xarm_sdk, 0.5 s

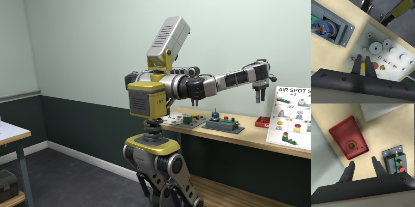R 544 -327 153, 0 0 -100, -100 8 0, 50. L 382 22 122, 1 -1 -100, -36 93 -1, 12. Base. Camera -975 -908 536, 71 67 -23, 67 -74 -6
right.set_servo_cartesian([544.3, -327.4, 153.4, 180.0, 0.2, -94.3])
right.set_gripper_position(390)
left.set_servo_cartesian([381.6, 22.4, 122.1, -179.5, 0.3, -158.9])
left.set_gripper_position(96)
base.move(0.0, 0.0, 0.0)

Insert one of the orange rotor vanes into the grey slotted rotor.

left.set_servo_cartesian([379.0, 122.1, 97.6, -179.9, -0.1, -104.9])
base.move(0.1, 0.1, 0.0)
